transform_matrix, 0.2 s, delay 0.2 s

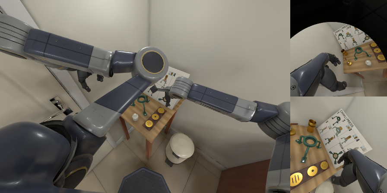R 514 31 201, 0 0 -100, 97 24 0, 28, tips 16 16 125, 16 75 125, 6 44 73, -10 40 65, -21 39 58. L 352 354 374, 0 0 -100, -100 0 0, 60, tips 15 -9 124, 24 -84 125, 6 -86 125, -10 -40 66, -21 -39 60. Base. Camera 109 27 650, 64 23 -73, 33 -94 0
right matrix: -0.245 0.970 0.001 0.514 0.970 0.245 -0.004 0.031 -0.004 0.000 -1.000 0.201; gripper: 0.028; thumb: 0.016 0.016 0.125; index: 0.016 0.075 0.125; middle: 0.006 0.044 0.073; ring: -0.010 0.040 0.065; little: -0.021 0.039 0.058
left matrix: 0.000 -1.000 -0.002 0.352 -1.000 0.000 -0.002 0.354 0.002 0.002 -1.000 0.374; gripper: 0.060; thumb: 0.015 -0.009 0.124; index: 0.024 -0.084 0.125; middle: 0.006 -0.086 0.125; ring: -0.010 -0.040 0.066; little: -0.021 -0.039 0.060
base: 0.000 0.000 0.000

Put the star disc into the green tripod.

right matrix: -0.407 0.914 0.001 0.500 0.914 0.407 0.004 0.075 0.003 0.003 -1.000 0.112; gripper: 0.038; thumb: 0.015 0.010 0.125; index: 0.015 0.084 0.125; middle: 0.006 0.044 0.074; ring: -0.010 0.040 0.066; little: -0.021 0.039 0.059
left matrix: 0.001 -1.000 -0.002 0.352 -1.000 -0.001 -0.003 0.355 0.003 0.002 -1.000 0.374; gripper: 0.058; thumb: 0.015 -0.010 0.124; middle: 0.007 -0.084 0.125; ring: -0.010 -0.040 0.067
